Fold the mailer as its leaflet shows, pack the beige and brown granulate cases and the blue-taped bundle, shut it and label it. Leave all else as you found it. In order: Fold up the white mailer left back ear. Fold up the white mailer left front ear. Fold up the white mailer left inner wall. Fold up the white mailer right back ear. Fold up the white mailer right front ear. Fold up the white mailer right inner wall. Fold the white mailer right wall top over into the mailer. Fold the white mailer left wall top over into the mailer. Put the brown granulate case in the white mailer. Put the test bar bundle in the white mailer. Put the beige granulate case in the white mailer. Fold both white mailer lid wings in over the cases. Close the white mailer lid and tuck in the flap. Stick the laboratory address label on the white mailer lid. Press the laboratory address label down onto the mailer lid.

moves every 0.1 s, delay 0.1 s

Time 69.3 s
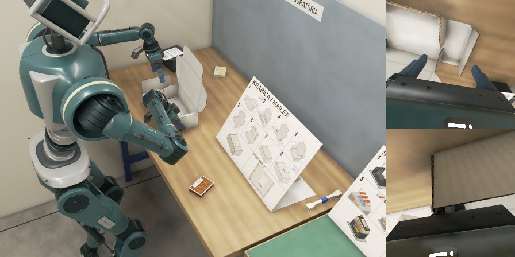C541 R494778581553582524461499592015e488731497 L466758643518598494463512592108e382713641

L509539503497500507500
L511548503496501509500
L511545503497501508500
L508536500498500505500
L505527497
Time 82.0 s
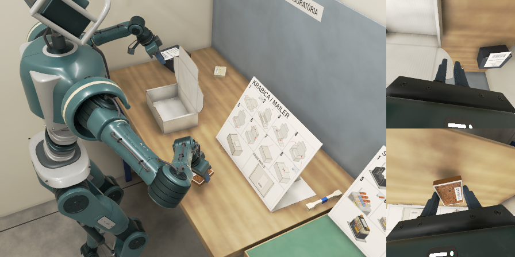C541 R510768504526591532423500563056e490688417 L472739645544588519475492596018e377716640

R486481557514508490500
R485483558513509492500
R485482558512509494500
R485482558509508497500
R485483557506508499500e517530565
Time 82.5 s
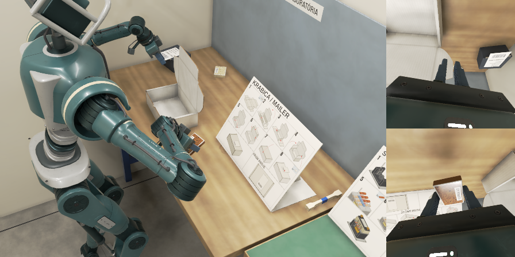C541 R503758534545577546433495574056e501703435 L472739645544588519475492596018e377716640

R485484557503508502500e514523573
R485485558500508504500e508518577
R484489559497508507500e501513581
R483494559494508509500e494508580
R483501559492508510500e486504578
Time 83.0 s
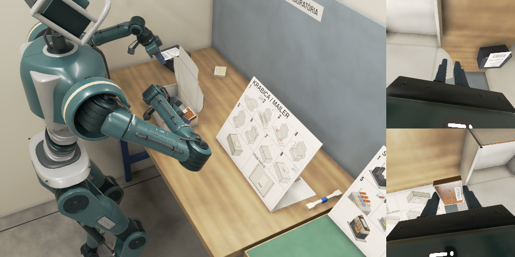C541 R495751565546580539446491584056e506716474 L472739645544588519475492596018e377716640

R483507559490508511500e479500575
R485511557488508512500e473496571
R486512553488508512500e469491565
R490508536492505509500
R495503515
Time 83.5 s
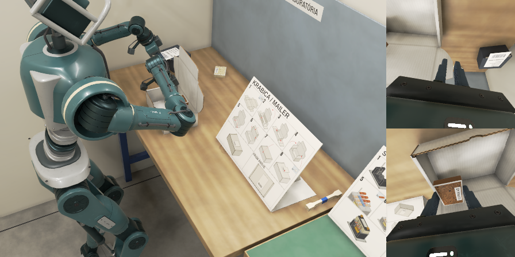C541 R487755594533593514461500592056e494715513 L472739645544588519475492596018e377716640

hold
hold
L500500500
hold
R503505500
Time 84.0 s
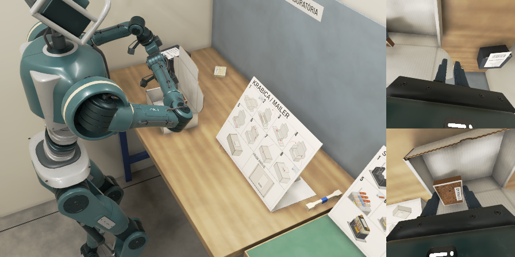C541 R486756596531594514461500592056e491714517 L472739645544588519475492596018e377716640

R509517500
R512528501499500499500
R509533500
R503534501
R501535500
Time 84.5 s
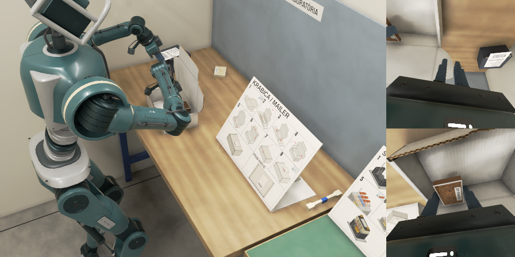C541 R490768596532594513461501592056e490717516 L472739645544588519475492596018e377716640

R500531500
R500523500
R499514500
R500506500
hold
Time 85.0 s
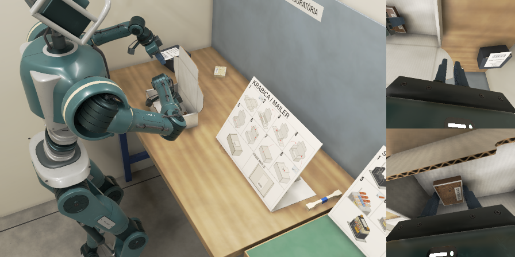C541 R490780596532594513461501592056e486722515 L472739645544588519475492596018e377716640

hold
R500502500500500500516
hold
hold
hold
hold
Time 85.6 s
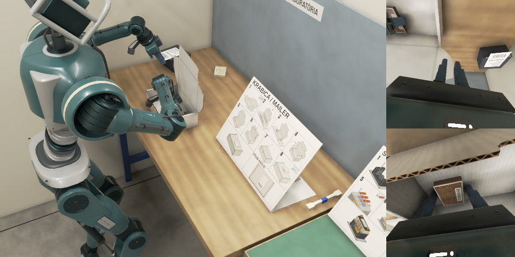C541 R490780596532594513461500592072e486722515 L472739645544588519475492596018e377716640

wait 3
R500493500
R500475500e509489501
R500459500e513484502
R500452500e513482503
R503457493
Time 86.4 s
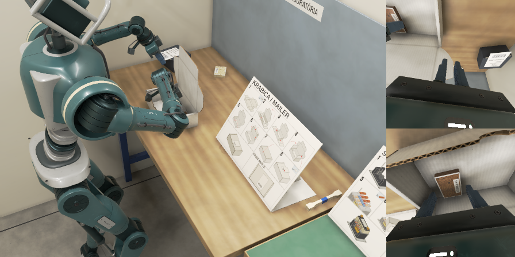C541 R490771596532594513461500592072e489718515 L472739645544588519475492596018e377716640

R509466476501501501500
R515477458503502501500
R520489445504503501500
R522497440503503501500e522505438
R522501438503502501500e518502433
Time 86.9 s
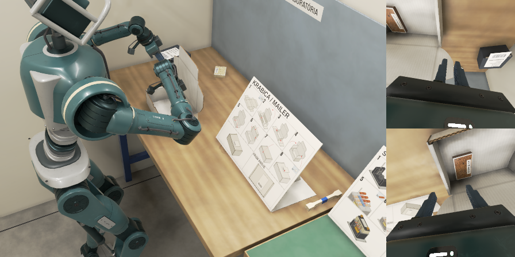C541 R495755581532593516463496593072e500716501 L472739645544588519475492596018e377716640

R522501439503502501500
R522501438503503501500
R522500438503503501500
R521500439503502501500
R522500439503502500500e491478428
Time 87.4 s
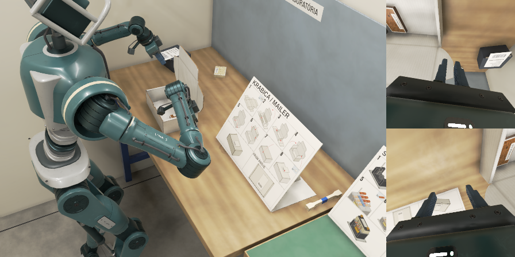C541 R507755548531593521467490594072e505716464 L472739645544588519475492596018e377716640

R522500439503502500500
R522500439503502501500
R522500439503503501500
R522499438503503501500
R522499439503502500500
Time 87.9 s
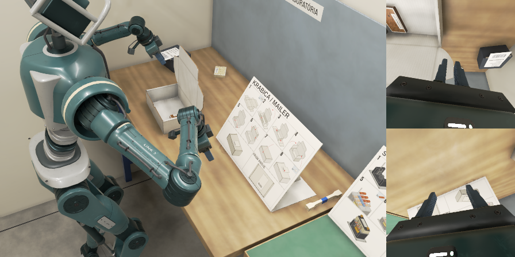C541 R519755516530592525471483594072e496701427 L472739645544588519475492596018e377716640

R522499438503502500500
R522500438503502501500
R522499438503503501500
R522499439503503501500
R521499440503502500500e477469490
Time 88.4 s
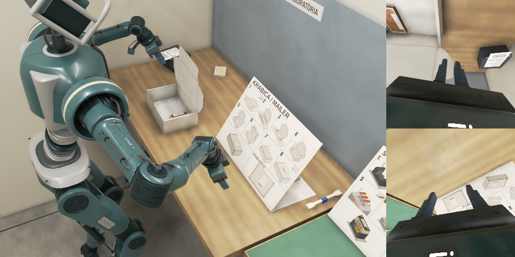C541 R530755483530591529475477594072e479675407 L472739645544588519475492596018e377716640

R522500439503502500500
R522499439503502501500
R521499439503502501500
R521499439503502501500
R521500440504502501500
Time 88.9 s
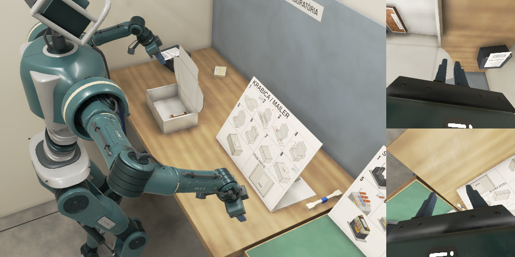C541 R542754451530589533480472594072e470663404 L472739645544588519475492596018e377716640

R521500441504502501500
R521500440503502500500
R517499449502502500500
R510499472501501500500
hold
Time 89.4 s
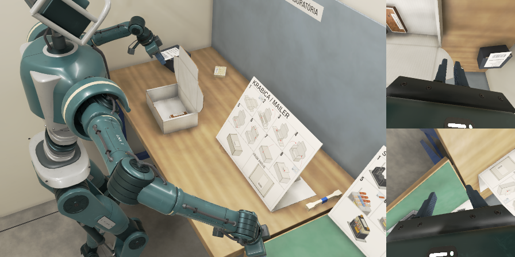C541 R553754420531587538484465592072e471669403 L472739645544588519475492596018e377716640

hold
hold
B500498502
B499495507
B497490515
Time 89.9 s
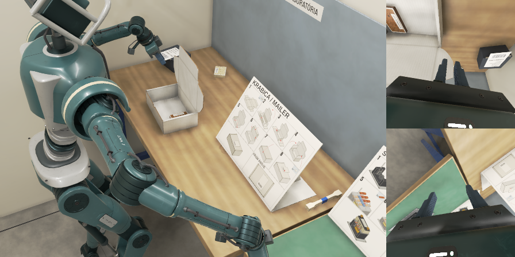C541 R554754419531587538484465592072e472669404 L472739645544588519474492596018e377716640

B495484524
B493478533
B491473540
B490469546
B490466550
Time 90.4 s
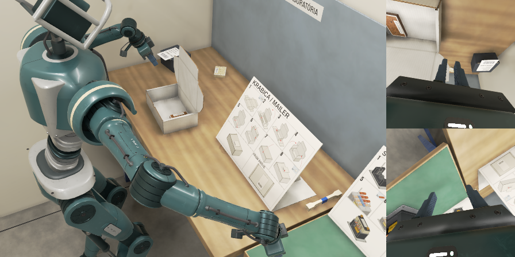C541 R565754425527587541475465591072e485669402 L461739642542588523465492593018e368716627

B490464553
B490463554
B489464553
B489465552
B490467549
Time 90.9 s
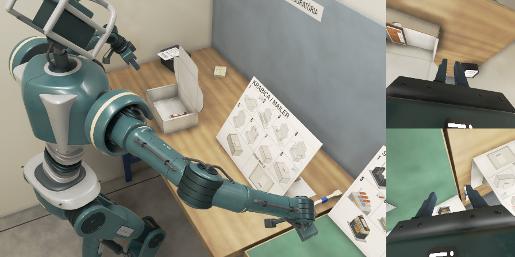C541 R586754439518587545458465584072e511669401 L442739632536588531448492585018e353716600

R500500500 B492470544
B493475538
B494480530
B495486522
B497492512
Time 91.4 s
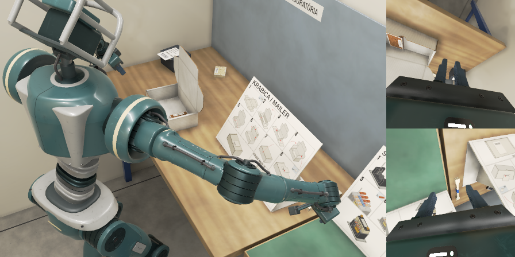C541 R600754454511587547446465577072e532669405 L428739623531588536435492576018e344716577

hold
hold
hold
hold
hold
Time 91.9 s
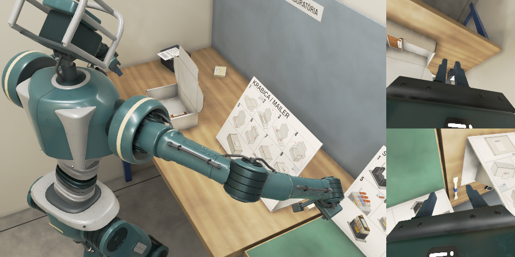C541 R601754456510587548444465575072e534669406 L426739621530588537434492575018e344716574

R512510523500501500460
R523519547
R528525559500501501500
R526522554
R516513534
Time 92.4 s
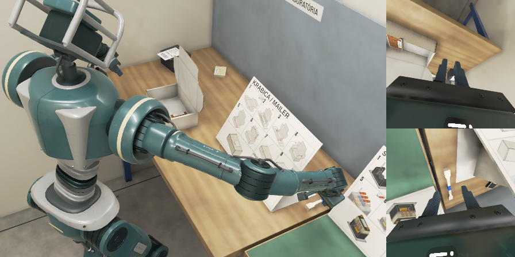C541 R610762475510587548445465576047e541680416 L426739621530588537434492575018e344716574

R506505513
hold
hold
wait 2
R500500499
hold
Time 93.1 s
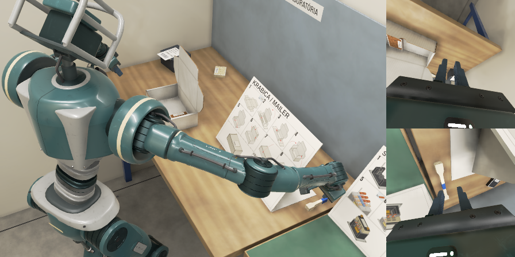C541 R613764480511587548445465576032e544687424 L426739621530588537434492575018e344716574

R500500499
hold
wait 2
R500509500
R500518500
R501523500
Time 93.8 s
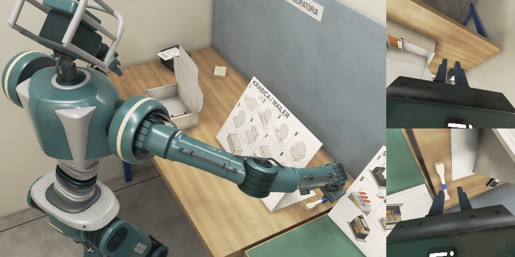C541 R613765480511587548445465576032e545687424 L426739621530588537434492575018e344716574

R501523500501499500500
R500525500
R500525500
R500516500
R500506500
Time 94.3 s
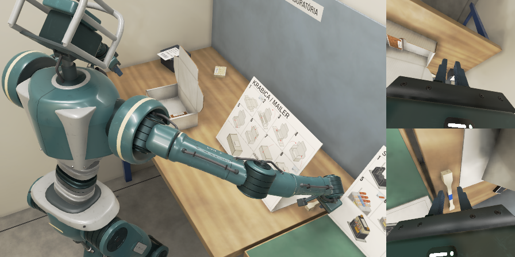C541 R613778480510587549445464575032e545695430 L426739621530588537434492575018e344716574

hold
hold
R500500500500500500477
R500501500
hold
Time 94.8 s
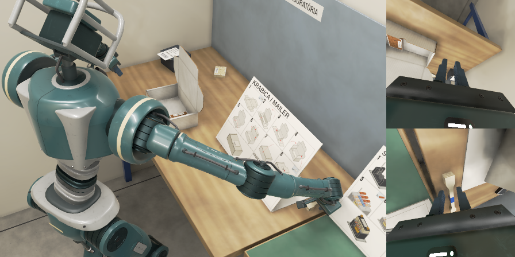C541 R613779480510587549445464575025e545696431 L426739621530588537434492575018e344716574

R500502500
hold
hold
R501503501495502498509
R501503501491503496500
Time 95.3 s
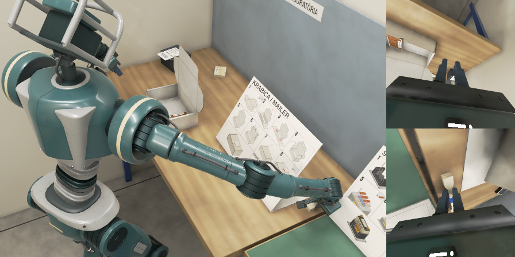C541 R613779480511587548445465576011e545696431 L426739621531588537434492575018e344716574

R502503502490504495500
R502501502491504495500
R501500501
R500500500498501499500
hold
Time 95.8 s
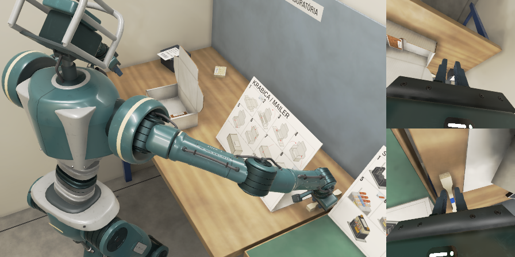C541 R614780480519592535447480583020e546693430 L426739621530588537434492575018e344716574

hold
R500500500500500500487
hold
hold
hold
